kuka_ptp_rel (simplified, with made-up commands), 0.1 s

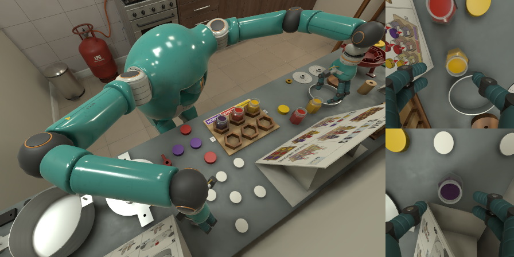R joints 131 96 -97 104 106 -87 33, 488 -372 913, -1 -1 -100, 100 2 -1, 64, tips 0 -41 146, 12 40 147, -12 40 147. L joints 109 74 -61 79 93 -101 -2, 596 327 927, 3 0 -100, -84 55 -3, 63, tips 0 41 146, 12 -40 147, -12 -39 146. Torso joints 356. Base. Camera 571 -420 1464, -42 39 -82, 74 67 -6

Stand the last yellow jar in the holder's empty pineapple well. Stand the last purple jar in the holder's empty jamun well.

R: PTP_REL {A1 -0.01, A2 -0.05, A3 -0.01, A4 -0.05, A5 0.00, A6 0.01, A7 -0.01}
L: PTP_REL {A1 -0.12, A2 -0.13, A3 -0.05, A4 -0.58, A5 -0.18, A6 -0.08, A7 -2.16}
L: GRIP(63.4)
